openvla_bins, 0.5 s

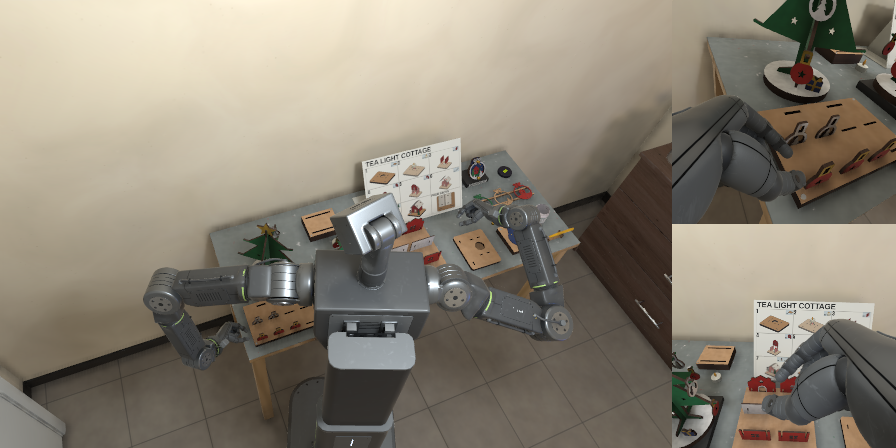R 383 -15 1549, -68 48 55, -9 -80 59, 8, tips 12 25 105, 13 54 106, 5 37 62, -8 34 55, -18 33 50. L -296 362 1653, 73 28 62, 25 73 -63, 7, tips 13 -25 105, 13 -53 105, 6 -37 62, -8 -34 56, -18 -33 50. Base. Camera 2436, 5 -59 -80

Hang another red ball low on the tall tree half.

128 128 128 128 128 128 25 128 128 128 128 128 128 128 128 128 128 128 128 128 128 128 127 128 128 128 128 128 23 128 128 128 128 128 128 128 128 128 128 128 128 128 128 128 128 128 128
